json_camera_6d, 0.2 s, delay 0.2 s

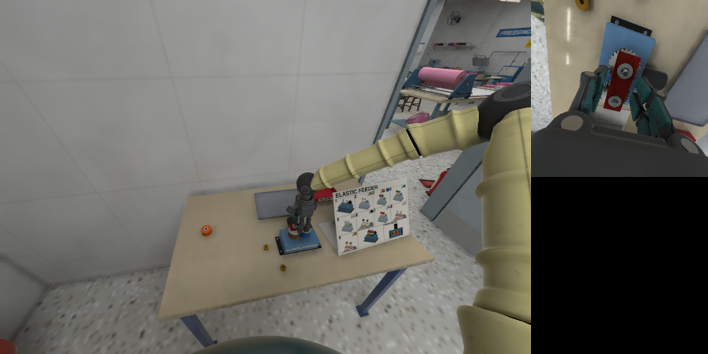R 161 212 800, 1 81 59, -19 -58 80, 48. Camera 784, 0 -81 -59
{"arm": {"position": [0.161, 0.212, 0.800], "rotation": [-0.982, 0.115, -0.149, -0.188, -0.575, 0.796], "gripper": 0.048}}

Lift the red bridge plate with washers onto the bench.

{"arm": {"position": [0.161, 0.212, 0.799], "rotation": [-0.982, 0.115, -0.150, -0.189, -0.577, 0.794], "gripper": 0.012}}
